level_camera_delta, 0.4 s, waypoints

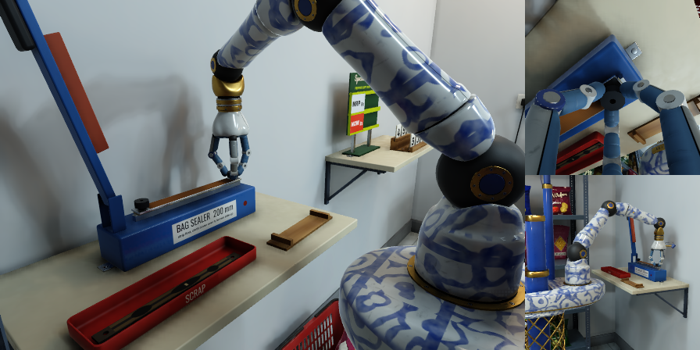R -78 236 822, 1 100 0, 95 -1 -30, 22, tips 0 -18 146, 15 9 147, -18 9 146. Base. Camera 1194, 0 29 96, 100 1 0

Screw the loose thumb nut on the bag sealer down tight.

R500499500500484500505t500497500i502501500m497501500
